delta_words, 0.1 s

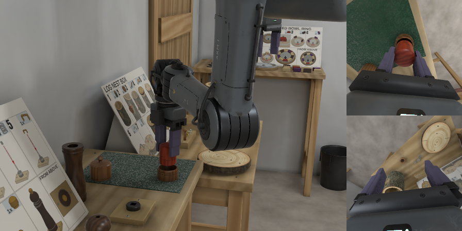R 323 185 1493, 0 100 0, -69 0 -72, 94. L -9 402 1100, 0 100 0, 66 0 -75, 45. Base. Camera 487, 0 27 96, 100 -1 0

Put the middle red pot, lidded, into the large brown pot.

R right 0 L down 4 tipaway 0 close 10 B500500500
